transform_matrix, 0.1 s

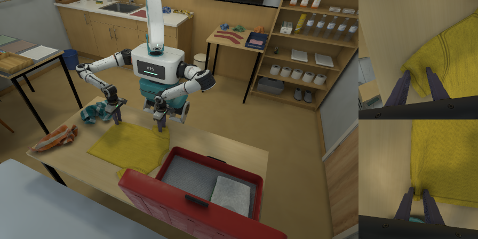R 383 -149 14, 0 0 -100, 100 0 0, 24. L 310 155 14, 0 0 -100, 100 0 0, 40. Base. Camera 1124 604 968, -68 -27 -69, -40 92 3
right matrix: 0.004 1.000 0.005 0.383 1.000 -0.004 0.000 -0.149 0.000 0.005 -1.000 0.014; gripper: 0.024
left matrix: 0.001 1.000 -0.005 0.310 1.000 -0.001 -0.002 0.155 -0.002 -0.005 -1.000 0.014; gripper: 0.040
base: 0.000 0.000 0.000

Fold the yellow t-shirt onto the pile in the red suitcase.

right matrix: 0.003 1.000 0.006 0.387 1.000 -0.003 0.000 -0.149 0.000 0.006 -1.000 0.011; gripper: 0.017
left matrix: 0.001 1.000 -0.005 0.315 1.000 -0.001 -0.002 0.156 -0.002 -0.005 -1.000 0.011; gripper: 0.030
